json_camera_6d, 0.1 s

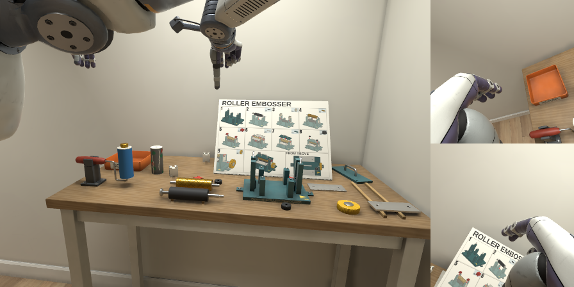R 16 -205 741, 2 69 72, 19 -71 68, 96, tips 15 -12 123, 23 106 124, 6 106 125, -10 40 66, -21 39 59. L -375 -233 725, -1 97 24, 16 24 -96, 96, tips 15 12 123, 21 -106 124, 4 -106 125, -13 -107 122, -28 -104 102. Base. Camera 335, 1 -97 -24
{"right": {"position": [0.016, -0.205, 0.741], "rotation": [-0.982, -0.120, 0.145, 0.187, -0.712, 0.677], "gripper": 0.096, "thumb": [0.015, -0.012, 0.123], "index": [0.023, 0.106, 0.124], "middle": [0.006, 0.106, 0.125], "ring": [-0.010, 0.040, 0.066], "little": [-0.021, 0.039, 0.059]}, "left": {"position": [-0.375, -0.233, 0.725], "rotation": [0.987, -0.032, 0.159, 0.162, 0.235, -0.958], "gripper": 0.096, "thumb": [0.015, 0.012, 0.123], "index": [0.021, -0.106, 0.124], "middle": [0.004, -0.106, 0.125], "ring": [-0.013, -0.107, 0.122], "little": [-0.028, -0.104, 0.102]}, "base": [0.000, 0.000, 0.000]}

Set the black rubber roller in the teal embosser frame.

{"right": {"position": [0.009, -0.196, 0.730], "rotation": [-0.965, -0.149, 0.218, 0.263, -0.616, 0.742], "gripper": 0.096, "thumb": [0.015, -0.012, 0.123], "index": [0.023, 0.106, 0.124], "middle": [0.006, 0.106, 0.125], "ring": [-0.010, 0.040, 0.067], "little": [-0.021, 0.039, 0.059]}, "left": {"position": [-0.375, -0.233, 0.725], "rotation": [0.987, -0.032, 0.160, 0.163, 0.236, -0.958], "gripper": 0.096, "thumb": [0.015, 0.012, 0.123], "index": [0.021, -0.106, 0.124], "middle": [0.004, -0.106, 0.125], "ring": [-0.013, -0.107, 0.122], "little": [-0.028, -0.104, 0.102]}, "base": [0.000, 0.000, 0.000]}
